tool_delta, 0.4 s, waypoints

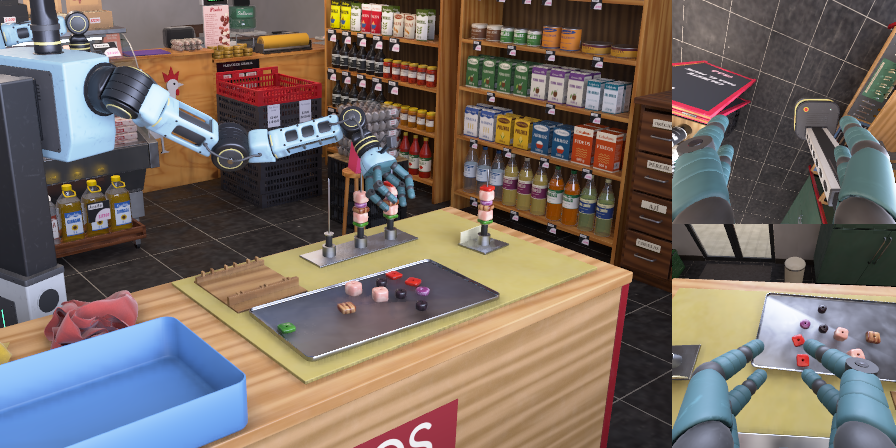R 143 570 1732, 45 70 -55, -76 -1 -65, 40, tips 19 -28 131, 19 28 131, -19 28 131, -19 -27 131. L -755 448 2341, 0 100 0, 84 0 -55, 112, tips 19 66 131, 19 -66 131, -19 -66 131, -19 66 131. Base. Camera 751, 0 34 94, 100 0 0

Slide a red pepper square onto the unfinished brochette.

R514535627518507484501t500500500i500500500r500500500 L500500500 B500500500
